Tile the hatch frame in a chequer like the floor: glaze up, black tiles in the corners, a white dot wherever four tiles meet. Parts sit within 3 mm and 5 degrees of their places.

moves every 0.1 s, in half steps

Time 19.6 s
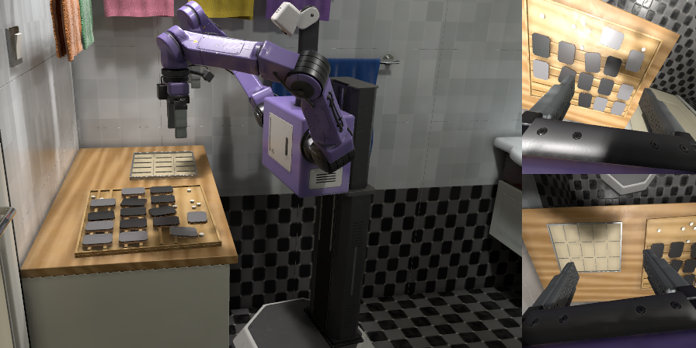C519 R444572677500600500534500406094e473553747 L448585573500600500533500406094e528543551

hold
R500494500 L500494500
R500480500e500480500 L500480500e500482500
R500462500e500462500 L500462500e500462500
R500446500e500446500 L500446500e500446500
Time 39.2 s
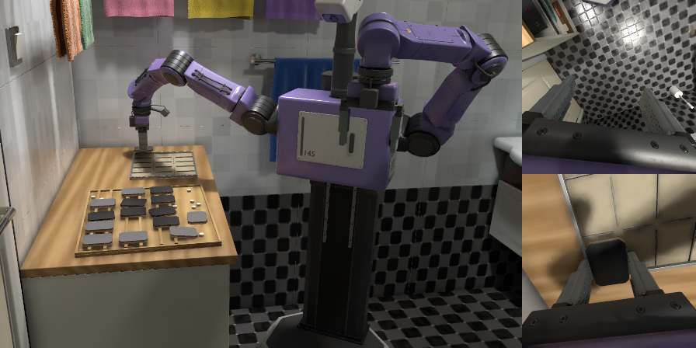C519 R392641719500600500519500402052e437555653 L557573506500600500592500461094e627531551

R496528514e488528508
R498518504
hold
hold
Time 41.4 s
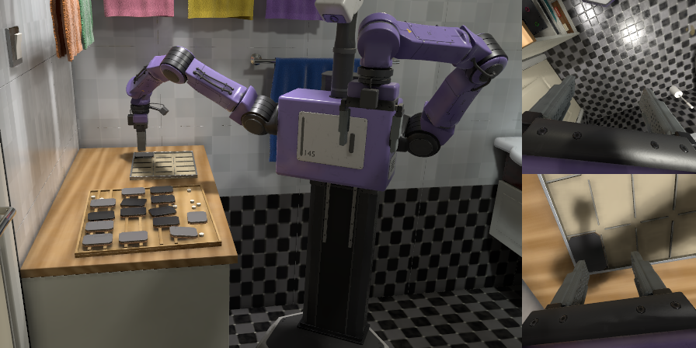C519 R392636709500600500518500402062e438552647 L557573506500600500592500461094e627531551

R510482354500498500500e532454390
R510492348e536462387
R512498346e542468393
R512500344e547474397
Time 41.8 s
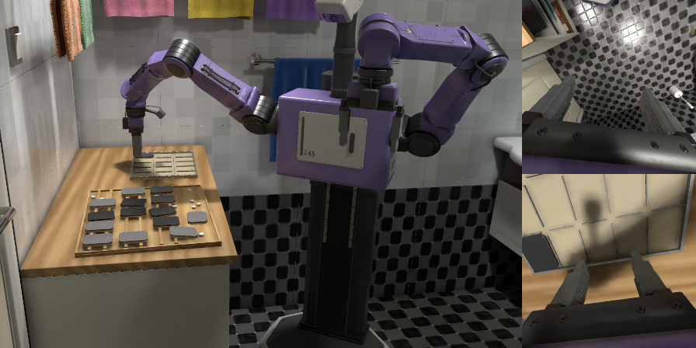C519 R394635685499600500519500402062e444545630 L557573506500600500592500461094e627531551

R512502344e551478403
R512500344e555484407
R510500346498498498500e557488413
R510500346
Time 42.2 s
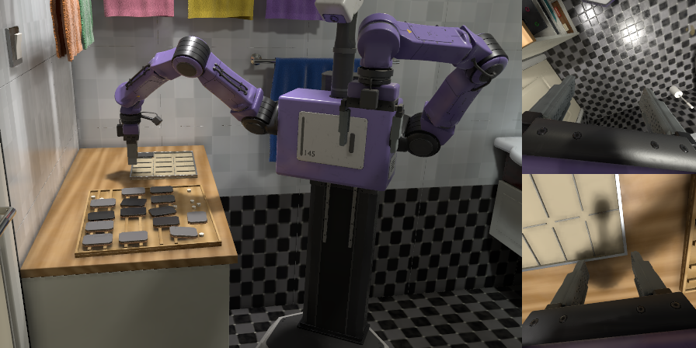C519 R395635660499600500519500402062e452542614 L557573506500600500592500461094e627531551

R510502346
R512502346500498500500
R512500346e563504431
R512500346e561508435
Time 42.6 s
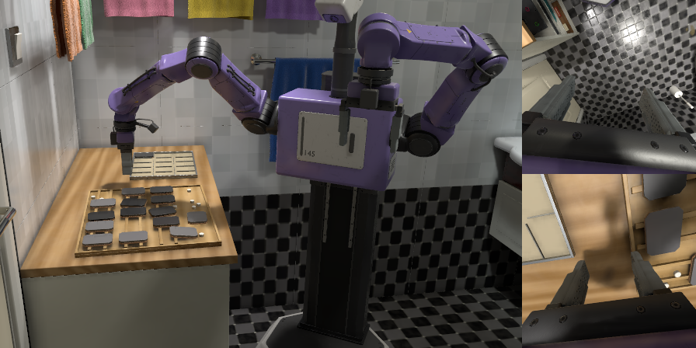C519 R397635636499600501520501402062e462541603 L557573506500600500592500461094e627531551

R510500346e557512441
R510500346e553512449
R510500346498498500500e549514453
R510500346e545516457
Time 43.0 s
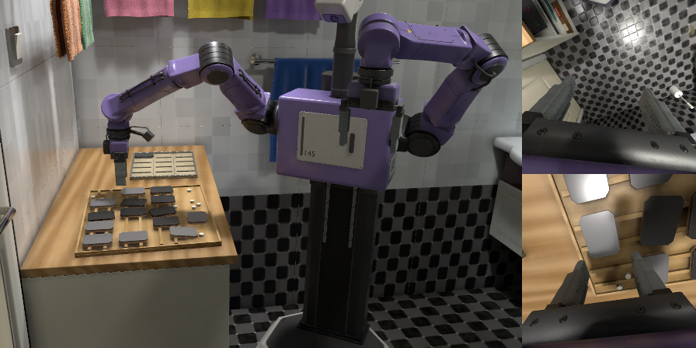C519 R399635612499600501521501402062e471543593 L557573506500600500592500461094e627531551

R510500346e539520461
R512500346e534522466
R510500346e528524470
R510500348500498500500e522528472
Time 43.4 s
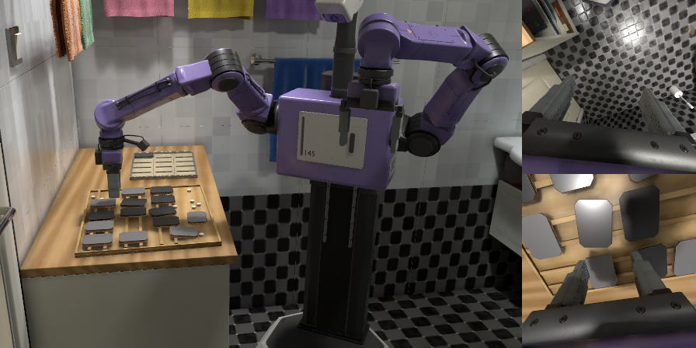C519 R400635587499600501521501402062e477546587 L557573506500600500592500461094e627531551

R510500348e514532474
R510500348e508534476
R510500346498498500500e498538478
R510504346e490544478
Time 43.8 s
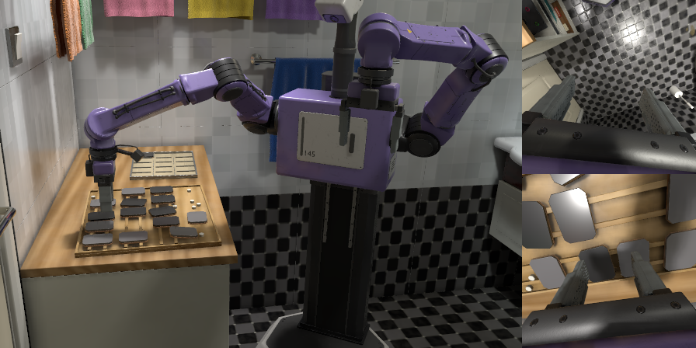C519 R402635563499600501522501402062e479552583 L557573506500600500592500461094e627531551

R510506350e482550480
R510512362
R508514382
R505518410
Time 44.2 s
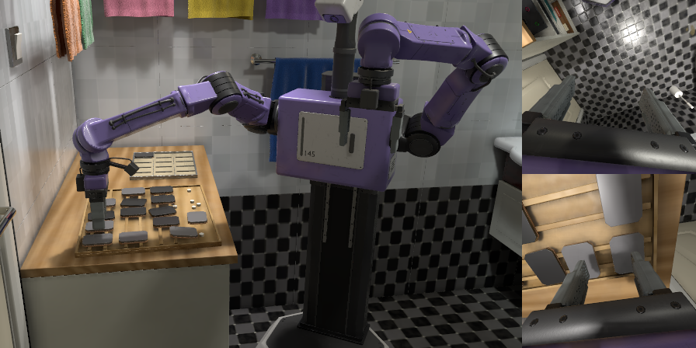C519 R403637541499600501522501403062e475560580 L557573506500600500592500461094e627531551

R503518438
R502522466
R500522484
hold
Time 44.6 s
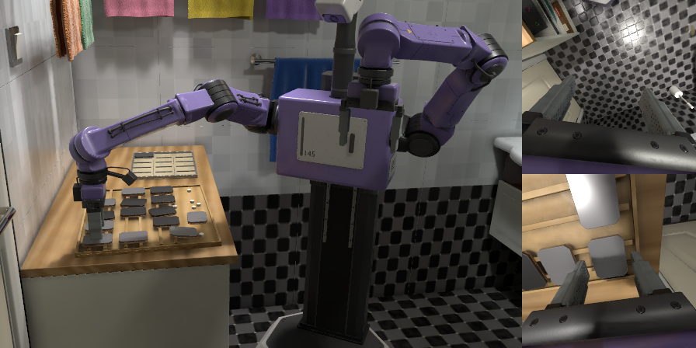C519 R404640535499600500522501403062e472565580 L557573506500600500592500461094e627531551

hold
hold
hold
R500512502500498500500
R500520502500496498500
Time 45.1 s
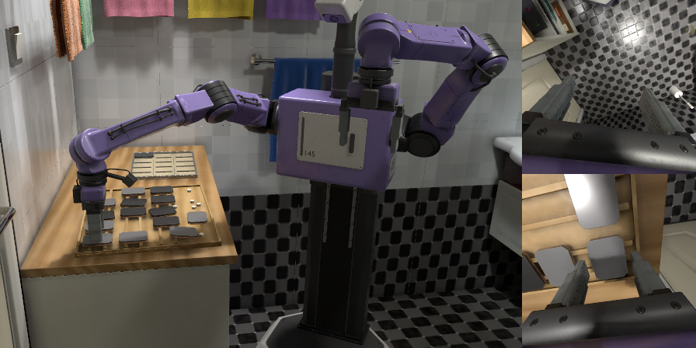C519 R403641535499600500523500403062e472566579 L557573506500600500592500461094e627531551

R500524502
R498520502
hold
R500506500
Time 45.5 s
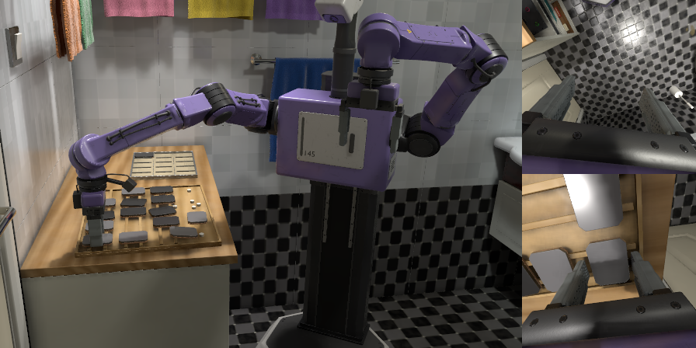C519 R403644536500600500524500403062e471567579 L557573506500600500592500461094e627531551

hold
R500500500500500500492
R500500500
R500500500500500500492
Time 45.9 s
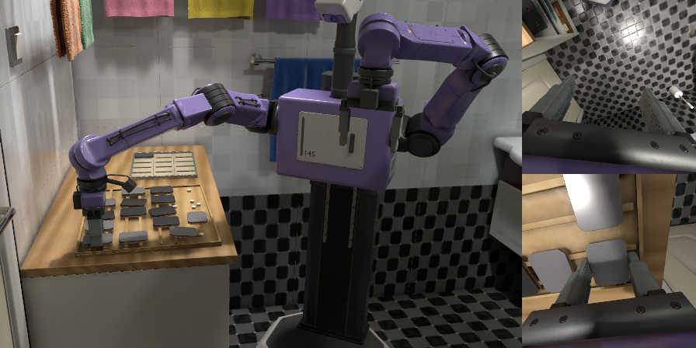C519 R403645535500600500524500403054e471567579 L557573506500600500592500461094e627531551

hold
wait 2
R500486500500500500492
R500472502
R500460516
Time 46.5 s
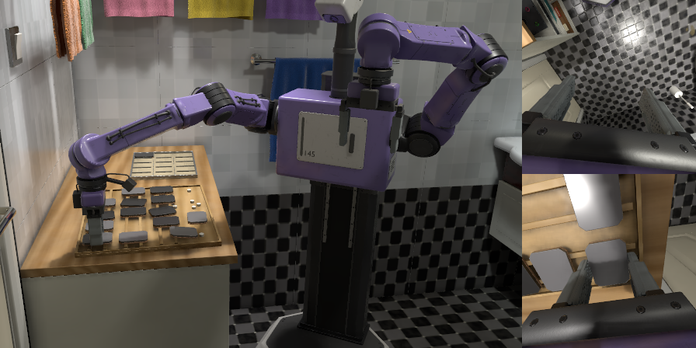C519 R403643535500600500524500403052e471567580 L557573506500600500592500461094e627531551

R500454534e520464504
R497458572e530452506
R495464604500502500500
R494476632
